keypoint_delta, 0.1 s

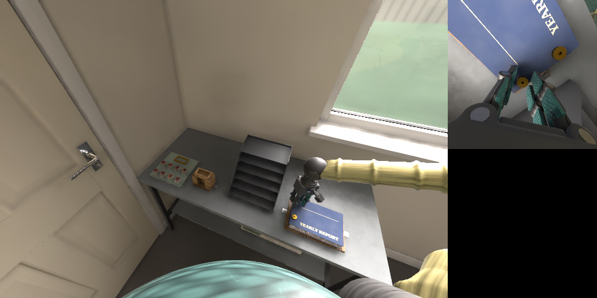R 348 737 433, 0 100 0, -99 0 -13, 30. Base. Head -11 43. Camera 800, 0 68 73, 100 0 0

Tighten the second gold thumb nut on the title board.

R500500500499500501499500501 B500500500
